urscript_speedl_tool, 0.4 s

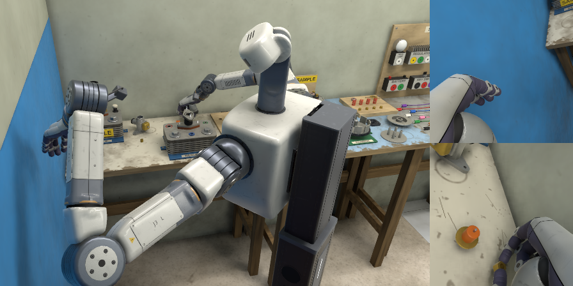R -101 863 1633, 0 100 1, -91 0 41, 1, tips 18 34 106, 19 57 108, 6 44 63, -10 41 57, -21 41 52. L -321 540 806, 0 100 0, 79 0 -61, 96, tips 15 12 123, 21 -106 124, 4 -106 125, -13 -107 122, -28 -104 102. Base. Camera 879, 2 52 86, 100 -3 0

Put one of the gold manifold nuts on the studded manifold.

speedl(in_tool([0.002, 0.000, -0.020, 0.00, 0.00, 0.00]), a=5) # right
rq_move(255) # right
set_thumb([0.000, 0.000, 0.000]) # right
set_index([0.000, -0.003, -0.001]) # right
set_middle([0.000, 0.000, 0.000]) # right
set_ring([-0.001, 0.003, -0.001]) # right
set_little([0.000, 0.000, 0.000]) # right
speedl(in_tool([0.000, 0.000, 0.000, 0.00, 0.00, 0.00]), a=5) # left
rq_move(0) # left
set_thumb([0.000, 0.000, 0.000]) # left
set_index([0.000, 0.000, 0.000]) # left
set_middle([0.000, 0.000, 0.000]) # left
set_ring([0.000, 0.000, 0.000]) # left
set_little([0.000, 0.000, 0.000]) # left
set_base([0.000, 0.000, 0.000])
